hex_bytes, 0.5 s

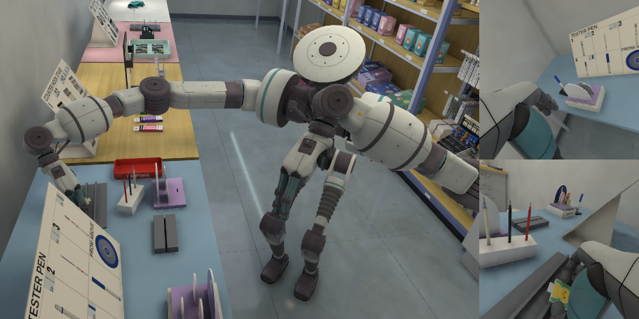R -463 873 998, 27 96 9, 53 -7 -85, 23, tips 24 29 133, 25 87 135, 9 56 78. L 176 597 760, 0 100 0, 50 0 87, 119, tips 22 14 152, 30 -130 154, 6 -130 154. Base. Camera 887, 4 55 84, 100 -8 0

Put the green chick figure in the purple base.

8478107338047F3810EFE800800800800800800800800800800800800800800800000800800800800800800800800800800800800
